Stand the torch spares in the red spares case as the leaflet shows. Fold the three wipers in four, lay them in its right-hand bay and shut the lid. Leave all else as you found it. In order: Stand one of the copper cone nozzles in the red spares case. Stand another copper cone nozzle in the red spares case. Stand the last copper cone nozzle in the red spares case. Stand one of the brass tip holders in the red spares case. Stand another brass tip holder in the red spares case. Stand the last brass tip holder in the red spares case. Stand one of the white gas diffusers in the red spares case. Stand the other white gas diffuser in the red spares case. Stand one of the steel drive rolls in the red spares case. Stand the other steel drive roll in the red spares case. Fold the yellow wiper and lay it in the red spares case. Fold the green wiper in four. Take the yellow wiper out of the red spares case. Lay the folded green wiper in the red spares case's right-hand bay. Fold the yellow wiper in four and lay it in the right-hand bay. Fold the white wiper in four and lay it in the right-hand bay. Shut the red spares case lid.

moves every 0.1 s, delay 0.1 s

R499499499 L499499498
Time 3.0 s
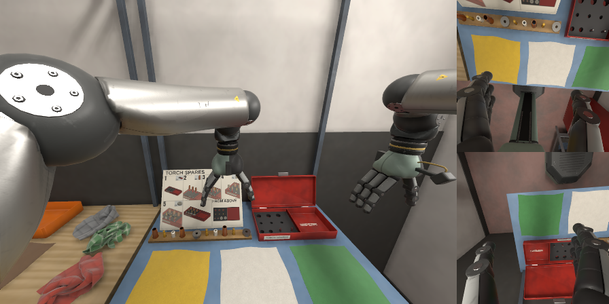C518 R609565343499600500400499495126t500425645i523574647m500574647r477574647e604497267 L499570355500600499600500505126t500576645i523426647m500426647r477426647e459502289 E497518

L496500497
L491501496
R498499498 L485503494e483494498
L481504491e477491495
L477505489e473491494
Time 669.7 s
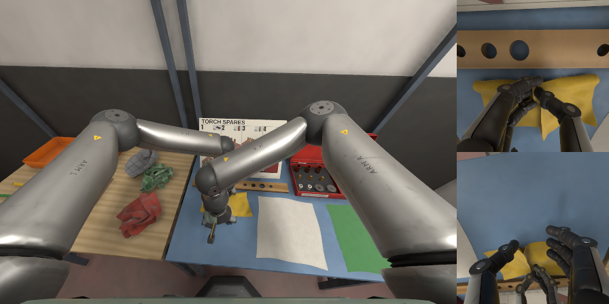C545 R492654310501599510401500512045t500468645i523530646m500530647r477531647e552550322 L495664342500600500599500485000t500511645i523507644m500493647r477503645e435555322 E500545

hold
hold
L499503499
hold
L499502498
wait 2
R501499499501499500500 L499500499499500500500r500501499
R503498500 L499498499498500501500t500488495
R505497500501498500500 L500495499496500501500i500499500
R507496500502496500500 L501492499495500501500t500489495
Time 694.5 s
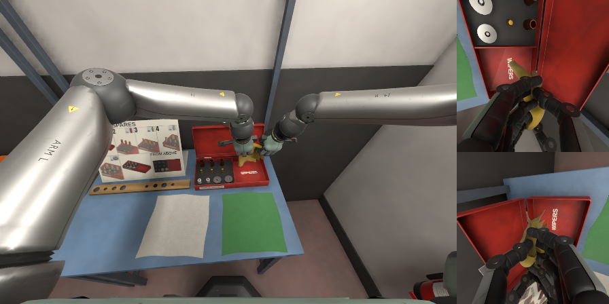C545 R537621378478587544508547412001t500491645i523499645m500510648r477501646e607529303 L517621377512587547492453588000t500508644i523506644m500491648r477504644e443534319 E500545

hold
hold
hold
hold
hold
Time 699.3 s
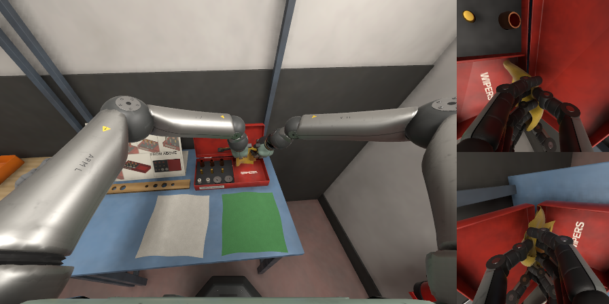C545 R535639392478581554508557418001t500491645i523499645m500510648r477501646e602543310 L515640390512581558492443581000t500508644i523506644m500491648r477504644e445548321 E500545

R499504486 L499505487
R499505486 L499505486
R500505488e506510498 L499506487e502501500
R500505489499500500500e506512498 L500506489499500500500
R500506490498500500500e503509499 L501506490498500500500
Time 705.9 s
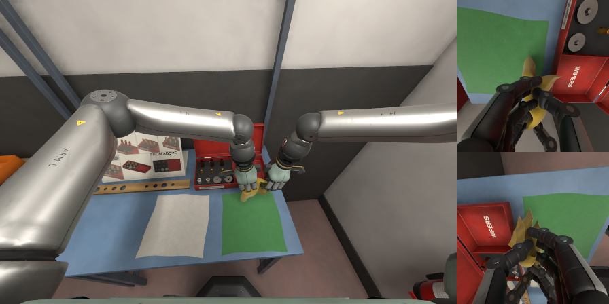C545 R540635339483598504509506401001t500492645i523499645m500510648r477501646e611534303 L519635337517598507491494599000t500508644i523506644m500491648r477504644e438544321 E500545

R499496498495500500500 L500496498495500499500
R499497499
L499499499
hold
hold
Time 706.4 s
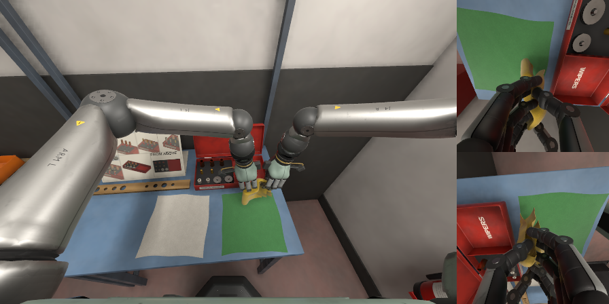C545 R540634339483598498509500400001t500492645i523499645m500510648r477501646e610534303 L520634337518598502491500600000t500508644i523506644m500491648r477504644e438544321 E500545

hold
L499499499
hold
hold
hold
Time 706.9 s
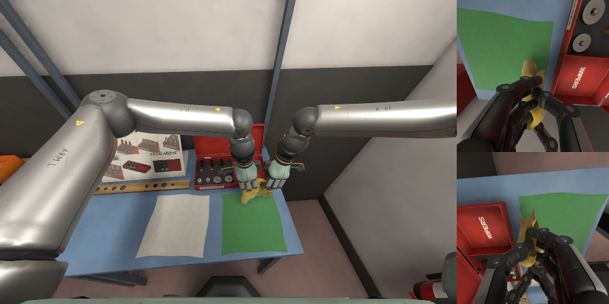C545 R540634339483598499509500400001t500492645i523499645m500510648r477501646e610534303 L520634337518598502491500600000t500508644i523506644m500491648r477504644e438544321 E500545

hold
hold
hold
hold
hold
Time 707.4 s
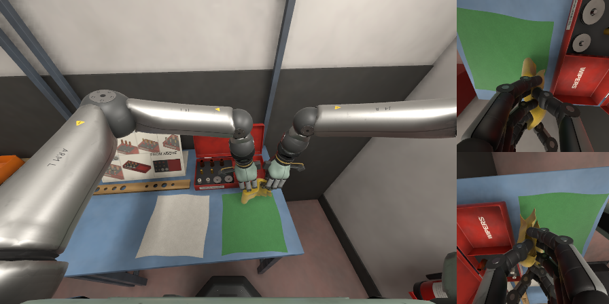C545 R540634339483598499509500400001t500492645i523499645m500510648r477501646e610534303 L520634337518598502491500600000t500508644i523506644m500491648r477504644e438544321 E500545

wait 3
R499499502498500500500 L498499503498499500500
R499500506496499499500 L498499507496499500500
R499500509496499499500 L498499509495499500500
R498500509496500500500 L498500509496499500500
R498499509496501500500 L498499508496500500500
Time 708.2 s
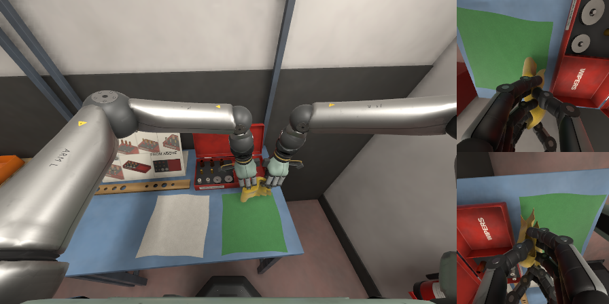C545 R540634342484598493510495401001t500492645i523499645m500510648r477501646e607534306 L519634340518598496490506599000t500508644i523506644m500491648r477504644e439545321 E500545

R498498509496500499500 L498499508496500499500
R499499509496500499500 L498499509496500499500
R498499509496500499500 L497499509496500500500
R498499509496500500500 L498499509496500500500
R498499510497500500500 L498499510497500500500
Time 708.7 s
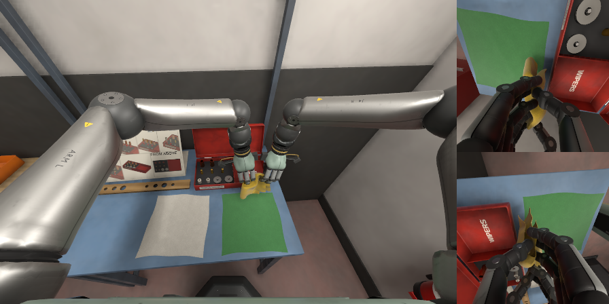C545 R539634348484598485510487401001t500492645i523499645m500510648r477501646e600534310 L519634346518598488490514599000t500508644i523506644m500491648r477504644e442545321 E500545

R499500510497500499500 L498500510498500500500
R498499510 L498499510498500499500
R498500511499500500500 L497500511
R498501512 L497502512499500500500
R498503511499500500500 L498504511
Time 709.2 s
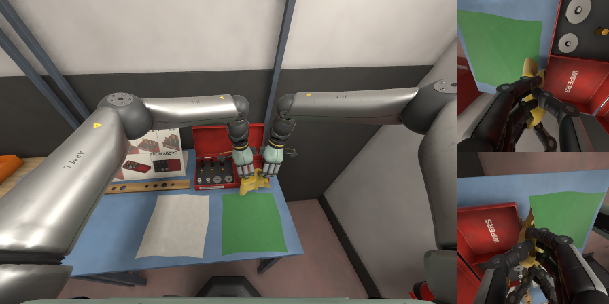C545 R539634354485597481509482402001t500492645i523499645m500510648r477501646e593535314 L518634352519597484490518598000t500508644i523506644m500491648r477504644e447546321 E500545

R499505512 L499505511499500500500
R499506512499500500500 L498506512
R498507512 L498506512499500500500
R498508512 L497507512
R498508512500500499500 L498508512
